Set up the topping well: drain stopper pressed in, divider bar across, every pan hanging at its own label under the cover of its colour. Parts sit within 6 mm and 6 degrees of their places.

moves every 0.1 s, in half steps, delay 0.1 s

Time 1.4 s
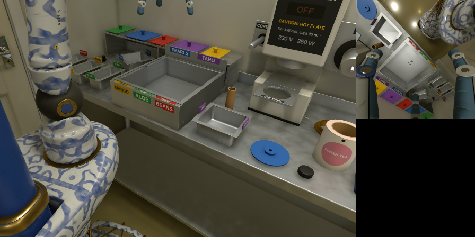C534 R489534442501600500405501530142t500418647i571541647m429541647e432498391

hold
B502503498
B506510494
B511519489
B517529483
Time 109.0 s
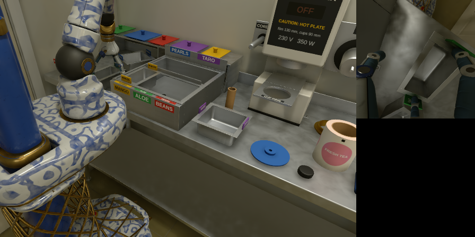C534 R424621521500600499417500556142t500424647i575542644m424541644e442501467

R483446489504496505500
R476442481504496509500
R492444476504494506500
R517448475501492503500
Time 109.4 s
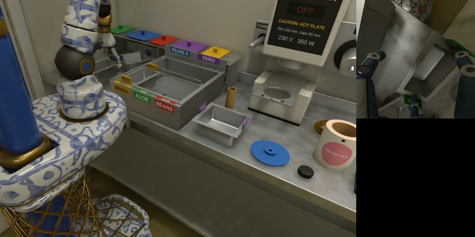C534 R421610518496600502416496554142t500424647i575541644m424540644e440496458

R547444475500490500500
R566438473498490499500
R576436470497490496500
R579438469496490495500
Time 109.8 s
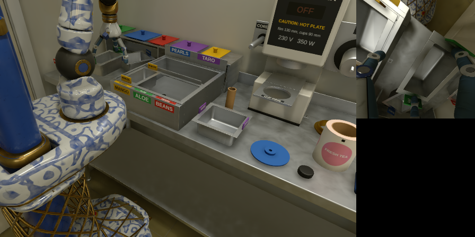C534 R432597513497600502412496548142t500424647i575541644m424540644e436491445

R581444465497490496500
R585450461497494496500
R586460455
R588470451499502497500
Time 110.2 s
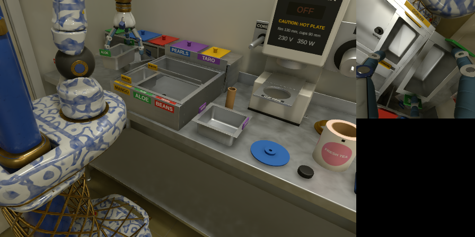C534 R449586504499600500409499542142t500424647i575541644m424540644e429489435

R588480447499504497500
R588488442499508497500
R588494439499510497500
R587498437501512498500
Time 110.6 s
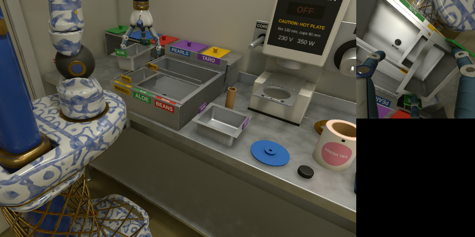C534 R468582493500600500411500546142t500424647i575541644m424540644e426488431

R587500437500512500500
R586502438500512500500
R577508447501510498500
R563518456501508498500
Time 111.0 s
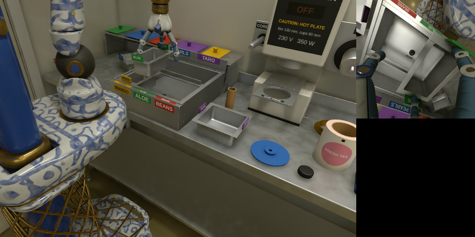C534 R486583479500600501415499553142t500424647i575541644m424540644e429488430

R539526473
R518530487498502499500
R504518497
hold
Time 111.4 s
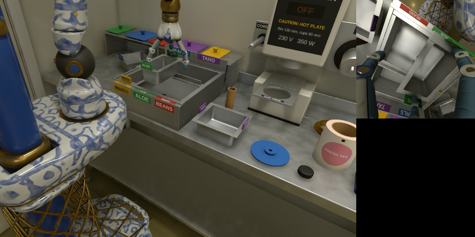C534 R494588474500600500417500555142t500424647i575541644m424540644e435489431

hold
R496518500499502502500
R492540503
R495554502
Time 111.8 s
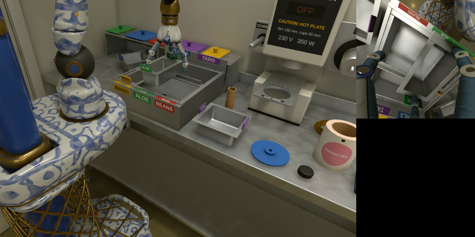C534 R493591474500600500417500556142t500424647i575541644m424540644e436489431

R497558501
R498554499e538510504
R498548499
R502530501500500500500
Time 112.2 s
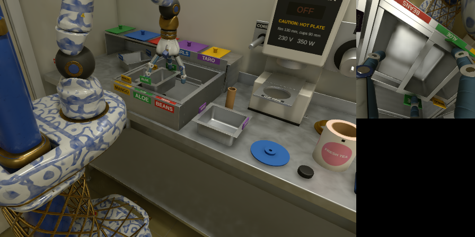C534 R492603475500600500417500556142t500424647i575541644m424540644e443490433

R501514503
R503506504
R504506502
R504508502
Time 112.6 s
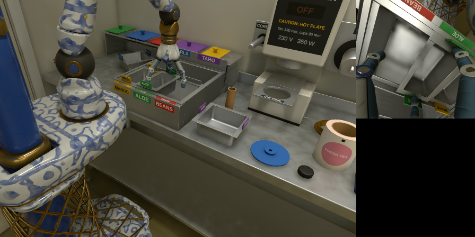C534 R493607475500600499417500556142t500424647i575541644m424540644e447492434

R500508500
R498506499
hold
R500500500
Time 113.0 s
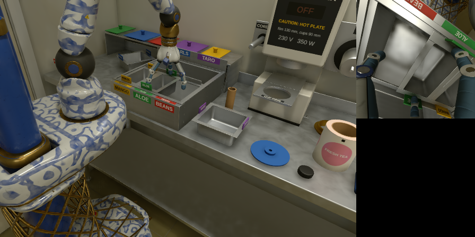C534 R493609475500600499417500556142t500424647i575541644m424540644e448492434

R500500500
hold
hold
R500500500i492497503m509498503
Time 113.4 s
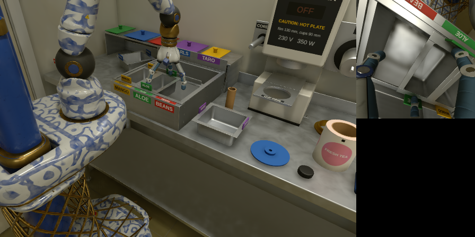C534 R493609475500600499417500556142t500424647i575541644m424540644e449492434

R500502500t500502501i488495505m513496505
Rt500516504i471486508m529487508
R500496500t500531503i454475504m546476504
R497480501t500537500i449471497m551472497
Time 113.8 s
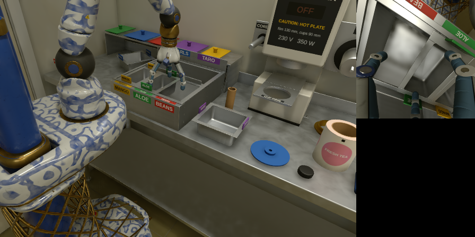C534 R493609475499600499417500556119t500432649i558533650m441533650e449492434

R495462504500502500500t500489498i509505497m491505497
R485456521497508501500t500473496i532519496m468518496
R473462544496514503500
R459478567495520502500t500487497
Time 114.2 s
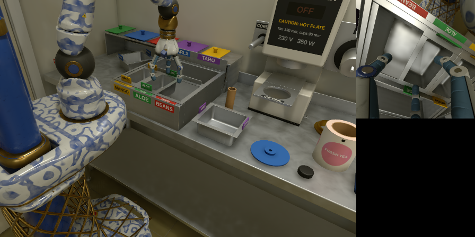C534 R491602478499600499420500559112t500431649i553531650m446531650e444491434

R447490581495524502500
R441496589495526502500i502501499
R441496589495526502500
R441498589496524500500
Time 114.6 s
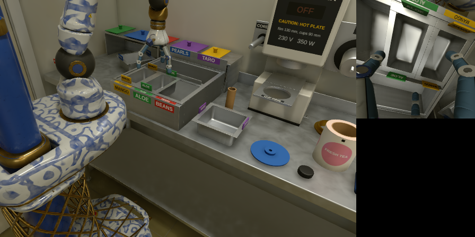C534 R479599496498600494431503573135t500424647i565538647m435537647e445492440

R441498589497522501500
R441500589497518501500
R439502588496512503500
R437504587
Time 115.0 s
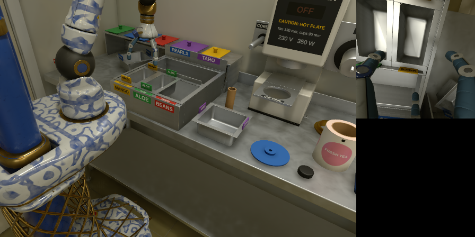C534 R466599515497600491443505582135t500424647i565538647m434538647e449496451

R438504585501500503500
R437506582501494503500
R436508582501488503500
R433510582503482504500
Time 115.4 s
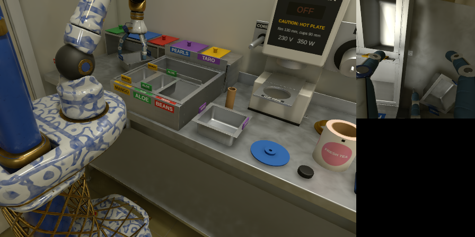C534 R453600533495599490441506581135t500424647i565538647m434538647e450503464

R433512582503478504500
R433512582503476504500
R435514579504476505500
R445524568504478505500
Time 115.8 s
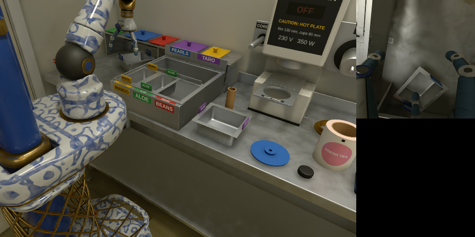C534 R438603551494599490429503570135t500424647i565538647m434538647e448513479

R457534552503482504500
R475538530
R492534512
R499520502
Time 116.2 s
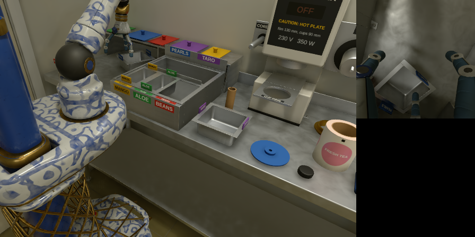C534 R430610561494599490422501563135t500424647i565538647m434538647e445523490

hold
hold
hold
hold
R500500500500498500500
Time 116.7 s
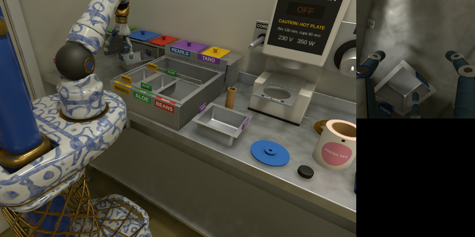C534 R430612561493599490422501563136t500424647i565538647m434538647e445524491

R502510501
R502530501
R501550503e508522511
R501560503503500499500e511526514
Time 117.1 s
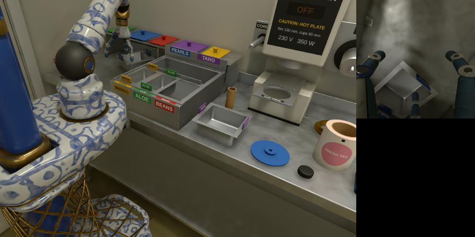C534 R430616561494599490422501562136t500424647i565538647m434538647e445525491

R495556493
R484538474
R475518460
R470506453500498500500
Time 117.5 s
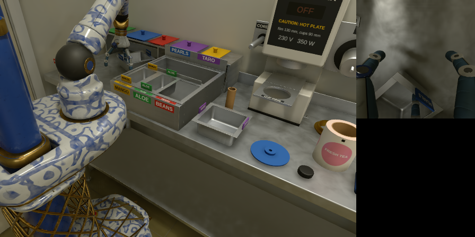C534 R428627558494599491422501562136t500424647i565538647m434538647e446528493

R468500450
R468498450m502500501
R468498450
R468500450m503500501
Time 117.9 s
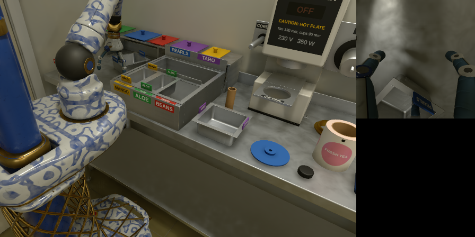C534 R421627548494599492421501562137t500424647i565538647m433538646e445521488

R468500452
R473498461
R482498473m503500500
R491500486
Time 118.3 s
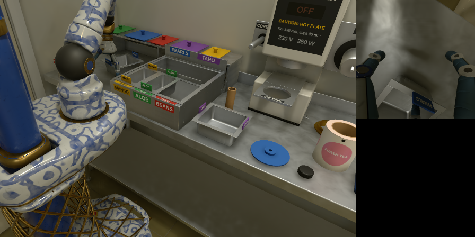C534 R415627538494599492421500562136t500424647i565538647m434538647e442515484

hold
hold
hold
hold
R504484506m499500500
